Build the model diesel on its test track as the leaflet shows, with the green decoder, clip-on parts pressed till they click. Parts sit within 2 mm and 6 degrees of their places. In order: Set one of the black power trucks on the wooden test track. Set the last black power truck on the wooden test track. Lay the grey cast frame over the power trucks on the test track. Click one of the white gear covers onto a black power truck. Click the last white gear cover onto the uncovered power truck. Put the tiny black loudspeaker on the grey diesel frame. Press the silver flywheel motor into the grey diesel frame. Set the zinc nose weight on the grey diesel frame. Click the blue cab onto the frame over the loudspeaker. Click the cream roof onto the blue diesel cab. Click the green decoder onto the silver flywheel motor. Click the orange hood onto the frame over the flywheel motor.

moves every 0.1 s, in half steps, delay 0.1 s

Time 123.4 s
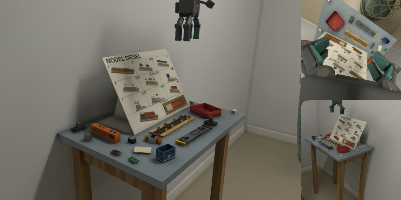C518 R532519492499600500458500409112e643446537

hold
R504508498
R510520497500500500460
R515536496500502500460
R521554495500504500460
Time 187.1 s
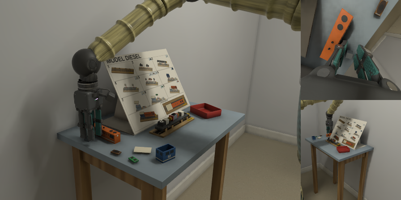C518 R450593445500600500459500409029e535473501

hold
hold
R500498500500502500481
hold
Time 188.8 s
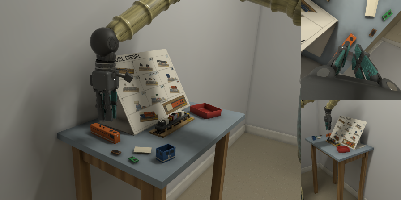C518 R469576447499600500474500403017e554458514

R609500511500456497500e567492547
R609500511500454497500e567492544
R608502513500454497500e569494544
R606500519501454498500e573496542
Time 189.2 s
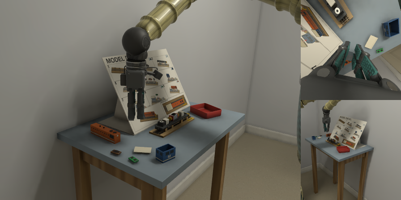C518 R490576450499600500503500400017e565456521

R605500526501454498500e583502546
R599500541500454497500e593508549
R589502558500454497500e603514549
R574502575500454497500e611518548
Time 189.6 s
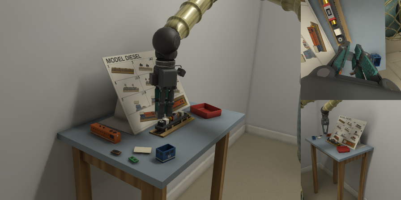C518 R515575458499600500541500409017e590457535

R560500587500454497500e615522543
R547500595501456498500e614526537
R539502599501460498500e609530531
R535506601501468498500e604532525
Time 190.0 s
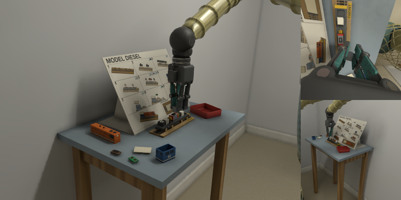C518 R527575477500600500569500428017e615463543

R533512597501476498500e593534519
R529522579500486500500
R522530558503494500500
R512532534503496500500
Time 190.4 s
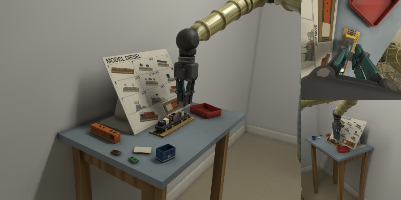C518 R534579496500600499579499439017e631470547

R504528515
R501522506
R500516500
hold
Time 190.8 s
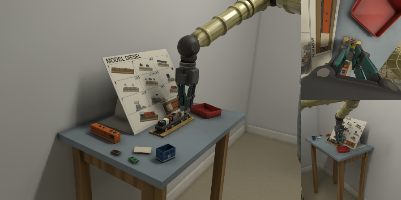C518 R535585500500600500580500440017e631472547

hold
hold
hold
R500504500
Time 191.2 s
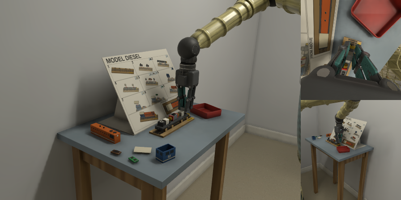C518 R535585500500600500580500440017e631472547

R502510501
R502512501
R501512498e500510503
hold
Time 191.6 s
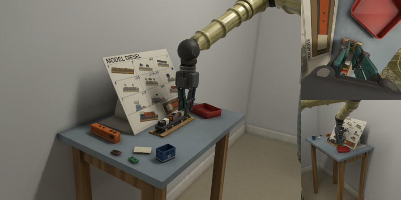C518 R535587500500600500580500440017e630472547

hold
hold
R500502500500500500510
R500498500500500500509
R500486500
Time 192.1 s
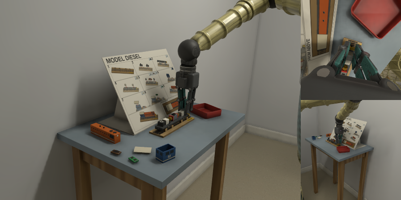C518 R535587500499600500580500440026e631473547

R499468494
R494456478
R487454458501502498500
R478466432501504498500e447466491
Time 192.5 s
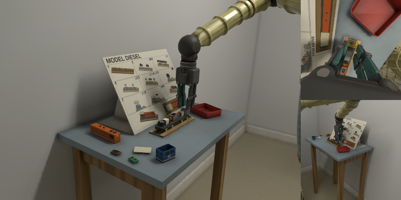C518 R535582498499600500580500440026e632471547

R471480411500504500500e421470486
R470492403500506500500e404470481
R469498400498510499522e398472477
R468500402497510500500e397474471
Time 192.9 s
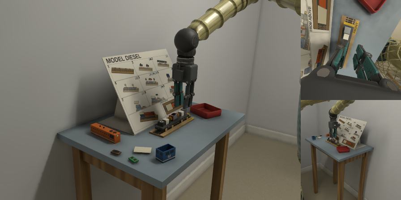C518 R529577480500600501578501437026e615463543

R470500403499510502500e398478467
R470500403500510500500e396482463
R468500402500510500500e397486458
R468500402499510502500e400486453
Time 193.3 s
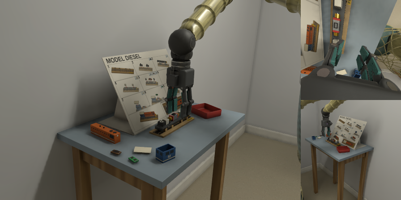C518 R522577456500600501572500430048e586457533

R470500403497510500500e404488449
R470500403497510500500e404492444
R470502403499508502500e407496441
R471508411499506502500e416502442
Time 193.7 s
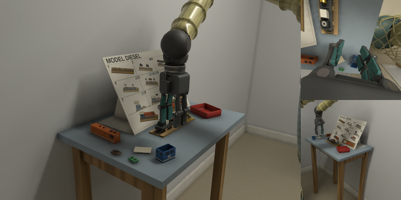C518 R516577437500600500567500426048e569455524

R476516425e427510448
R484522451e447514464
R491528476e467518481
R497526490e482520494
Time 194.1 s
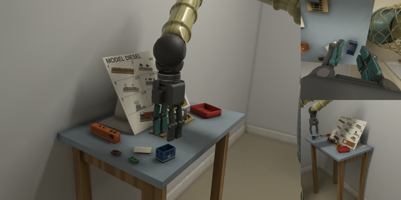C518 R511581420500600500565500424048e551457511

R500520497
R500512500500502500500
hold
hold
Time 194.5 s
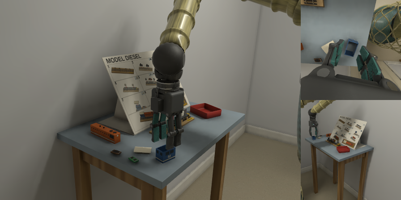C518 R511585420500600500564500423048e550459511

R500498500
hold
R498506499
R500520497
R500530497
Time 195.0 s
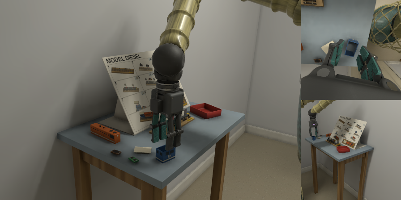C518 R510586419500600500564500423048e550459511

R500530497e488524499
R501526498
R501522498
R500512500
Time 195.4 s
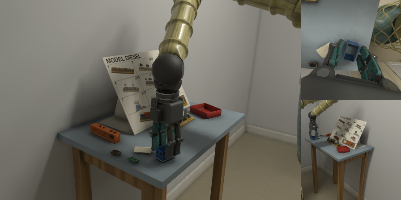C518 R510592419500600500564500423048e547464510

R500506500
hold
hold
R501498498500500500474
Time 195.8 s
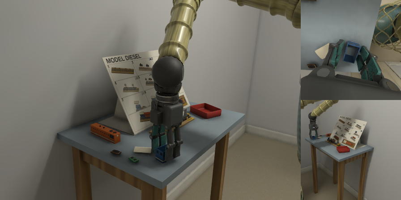C518 R510593419500600500564500423048e546465510

hold
hold
R500500500
hold
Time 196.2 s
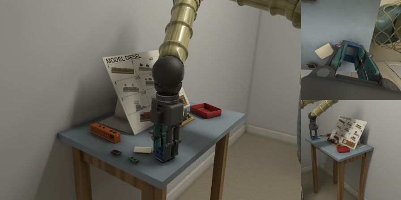C518 R511593419500600500564500423031e546465510

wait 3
R499486502
R500472507
R501460526500498500500e537476525
R503454547500496500500e556476539
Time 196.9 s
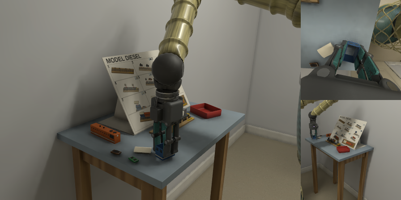C518 R510590420500600500564500423031e548462510

R501458573500490500500e573476549
R501468590501486498500e583486556
R501476600501484498500e588492555
R502482601501484498500e586496552
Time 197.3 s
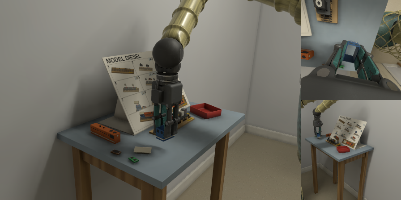C518 R511581438500600500571500429031e568458524

R502484598503484500500e583500546
R503486594503484500500e576502539
R500490580501488498500e562506531
R500496564501494498500
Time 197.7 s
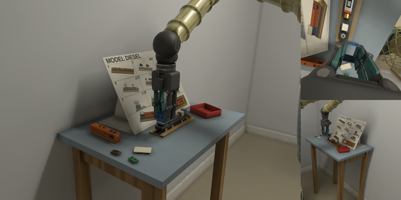C518 R511577459500600500579500438031e585459534

R501506543
R499510524
R499512512
R500512503
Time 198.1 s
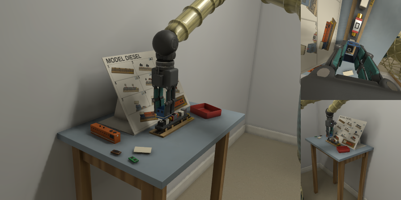C518 R511579468501600501580500440031e589460536

hold
R500502497
hold
hold
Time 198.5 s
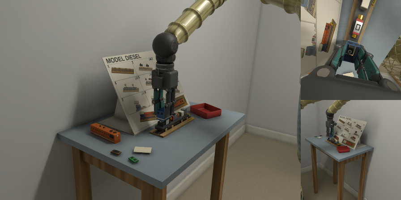C518 R511580468501600501580500440031e589460535

R500504497
R500512497
R500520497
R500524497e492518504
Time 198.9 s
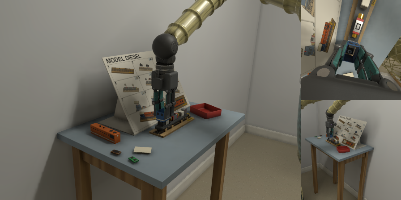C518 R511582468501600501580500440031e587461535

R501522498e495516504
R500516500
R500508500
hold
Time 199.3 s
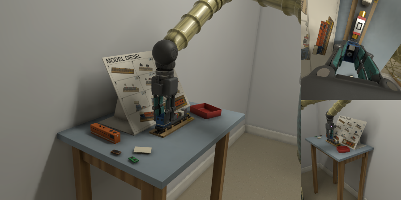C518 R511586468501600501580500440031e586463535

hold
R500510500
R500516500
R500522500
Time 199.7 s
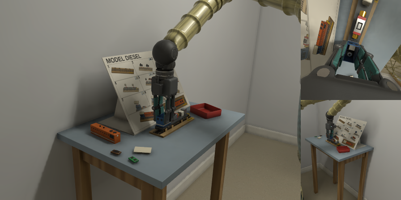C518 R511586468501600501580500440031e586463535

R500528500500500500500
hold
R500524500
R500514500
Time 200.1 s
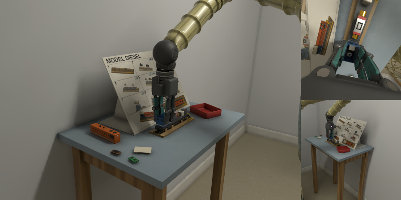C518 R511586468500600501580500439031e586463535

R500506500
R500504500
hold
hold
R500502500501498498510
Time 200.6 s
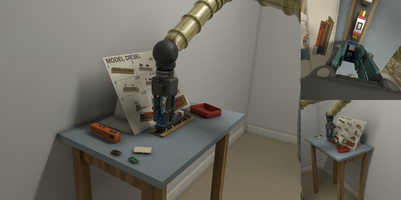C518 R511586468500600500580500439031e586463535

R500498500501498498509
R500486500e506498502
R498470496500502500500
R494456485500504500500
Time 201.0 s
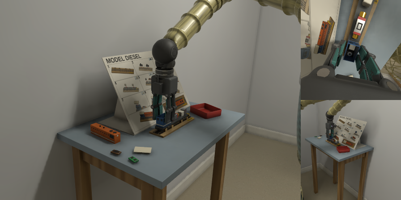C518 R511584468501600501580500440040e587463535

R487452470502510501500
R481464459502520501500e474476481
R479480452500528500500e461486479
R478490456500534500500e458488476
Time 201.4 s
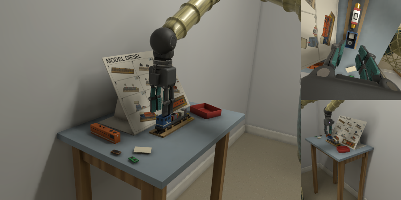C518 R508575461500600501573501431040e584457533

R481496461500536500505
R483498460499534502500
R483498460499534502500
R483500462500534500500e464496478
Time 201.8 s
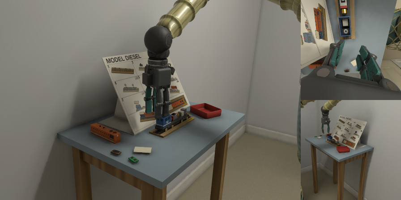C518 R503574451500600501549501413045e573454526

R483500462500534500500e464498478
R483500462499536502500e467496478
R481500461499536502500
R481502461500534500500
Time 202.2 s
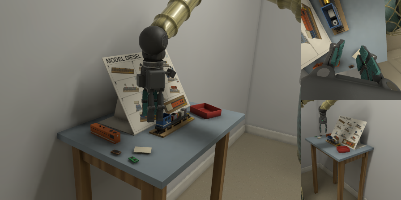C518 R499574442500600500523500403045e565453520

R481504461500534500500
R481510459499534502500e460500470
R481518456499532502500e455508469
R483536460500524500500e451518469
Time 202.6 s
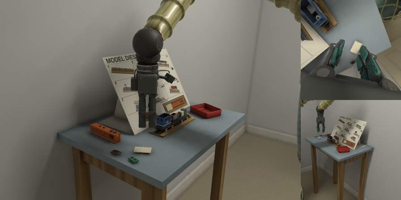C518 R496576434500600500500500400045e559452515

R485550466500514500500e453526473
R491550481e466528482
R496540495499502502500e480522493
R502528501e490516497
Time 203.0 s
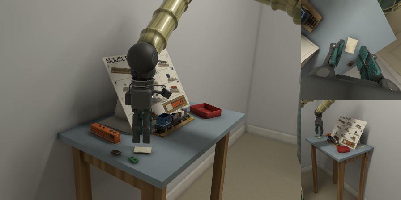C518 R493586429500600500491500400045e549457509

R502520501e494512501
R501512498e496508499
Re498502499
hold
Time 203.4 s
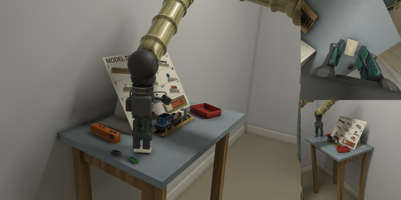C518 R493590429500600500491500400045e547459508

hold
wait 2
R500514500
R500528500
R498528499
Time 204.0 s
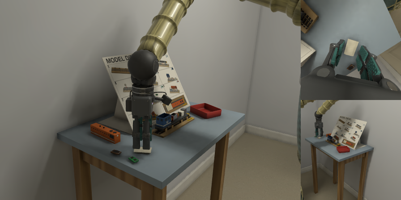C518 R493592429500600500491500400045e546461508

R498520499e491516498
R501512498e496512502
Re499508502
hold
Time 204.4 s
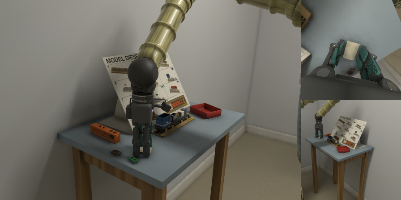C518 R493596429500600500491500400045e544463508

R500498500500500500479
hold
hold
hold
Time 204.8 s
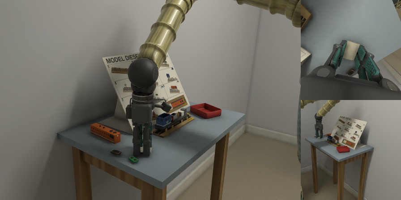C518 R493596429500600500491500400033e545463508

hold
hold
R500486500
R502468501500498500500
R504448508500494500500
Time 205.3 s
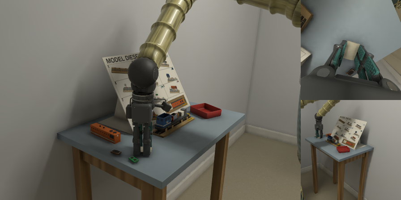C518 R493594429500600500491500400033e546461508

R508434516501488498500e539464519
R514436528501478498500e550470530
R517450538500470500500e554478535
R519464541500464500500e551488535
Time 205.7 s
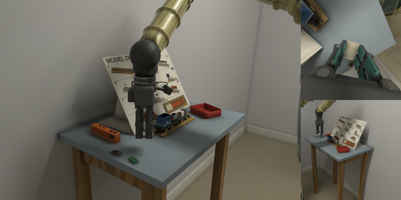C518 R495582433500600500501500400033e553455512

R519476541501462498500e546494532
R520488540501462498500e542502531
R520492540500462500500
R519494541500464500500
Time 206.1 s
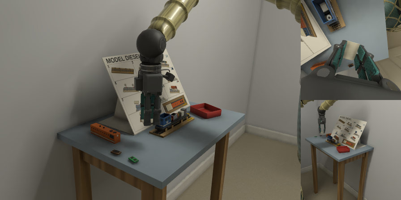C518 R499576442500600500529500404033e564454520

R519496541501464498500
R519498541501462498500e543510529
R519498541500462500500e546514532
R521498543498464499500e546512529
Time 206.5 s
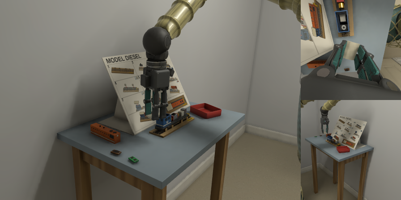C518 R503575451500600500555500417033e574455526

R522498544500464500500e547508525
R523502547501468498500e550512527
R523504549501474498500
R517508540500486500500
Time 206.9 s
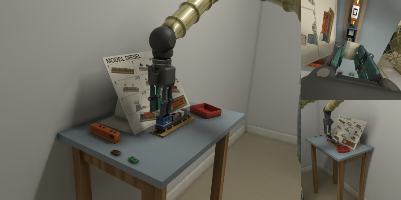C518 R509575463500600500577500436033e588458534

R511512526500494500500
R504514511
R500512500
R500506497
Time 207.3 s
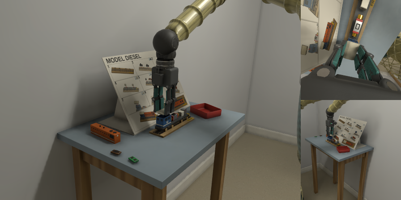C518 R511578468500600500580500440033e590459536

hold
R500500500
hold
hold
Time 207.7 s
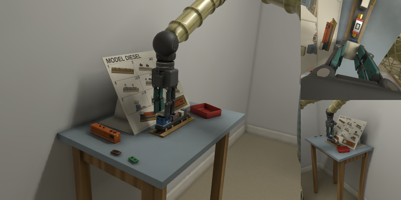C518 R511579468500600500580500440033e590460535

R501506498
R501510498
R498512499
R498512499
